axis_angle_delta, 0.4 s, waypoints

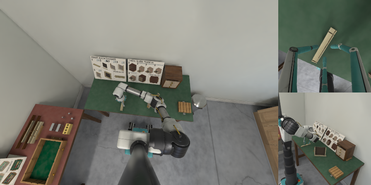R 378 239 42, 0 0 -100, 0 -100 0, 51, tips 0 -32 199, 27 16 200, -27 16 199. Base. Camera 36 7 1181, 40 5 -92, 12 -99 0

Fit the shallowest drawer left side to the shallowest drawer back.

position: -0.2 -0.1 -3.0; thumb: 0.0 0.0 0.0; index: 0.0 0.0 0.0; middle: 0.0 0.0 0.1
base: 0.0 -0.1 0.0
